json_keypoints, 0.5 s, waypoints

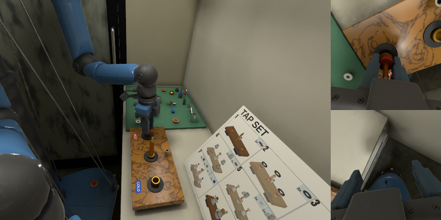R 344 -463 132, 18 -16 -97, -68 -73 0, 94. L 424 -6 81, 7 -3 -100, -41 -91 0, 25. Base. Camera 433 -507 511, 8 83 -56, 99 -2 11
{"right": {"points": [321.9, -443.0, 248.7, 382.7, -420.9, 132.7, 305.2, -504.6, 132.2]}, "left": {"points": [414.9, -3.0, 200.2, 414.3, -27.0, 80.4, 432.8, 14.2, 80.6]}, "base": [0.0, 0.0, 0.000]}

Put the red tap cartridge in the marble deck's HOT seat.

{"right": {"points": [321.6, -443.1, 248.8, 382.5, -421.0, 132.7, 305.0, -504.7, 132.2]}, "left": {"points": [415.2, -2.8, 200.7, 410.8, -33.6, 81.0, 436.5, 20.8, 81.2]}, "base": [0.2, 0.0, 0.000]}
